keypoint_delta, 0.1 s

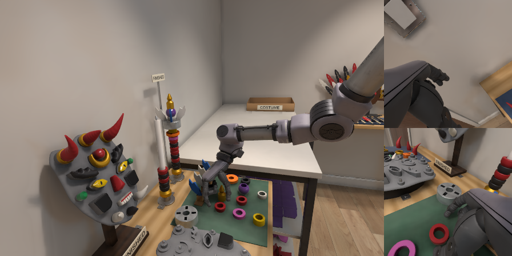R 62 468 610, 14 91 -40, -98 6 -21, 38, tips 15 10 124, 24 82 126, 5 43 74, -11 40 66, -27 38 60. L -323 218 -52, 0 100 0, 94 0 -34, 96, tips 15 12 123, 26 -105 124, 5 -106 125, -16 -106 122, -40 -102 103. Base. Camera 500, -2 30 95, 100 6 0

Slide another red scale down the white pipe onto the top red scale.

R502512494494500500506499502t500503500i500496500m500500500r500500500l500500500 L500500500 B500500500
